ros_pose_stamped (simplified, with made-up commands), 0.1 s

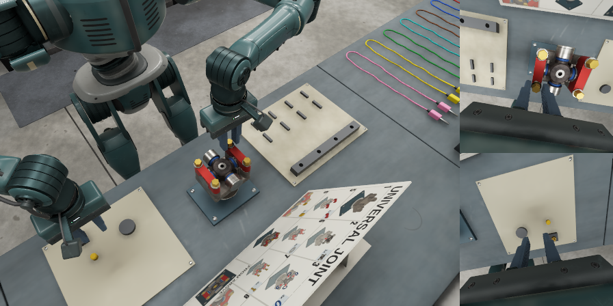R 429 -291 117, 1 0 -100, 0 -100 0, 27. L 446 46 153, 2 1 -100, -6 -100 -1, 22. Base. Camera 761 -211 716, -43 35 -83, 62 78 1
right_pose: {position: {x: 0.4287, y: -0.2914, z: 0.1166}, orientation: {x: 1.000, y: 0.002, z: 0.003, w: 0.001}}
right_gripper: {position: 0.0274}
left_pose: {position: {x: 0.4464, y: 0.0460, z: 0.1528}, orientation: {x: -0.999, y: 0.030, z: -0.009, w: 0.006}}
left_gripper: {position: 0.0222}
base: {forward: 0.0000, left: 0.0000, turn_left: 0.000}

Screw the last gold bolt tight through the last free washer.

left_pose: {position: {x: 0.4464, y: 0.0457, z: 0.1528}, orientation: {x: -0.972, y: -0.234, z: -0.008, w: 0.002}}
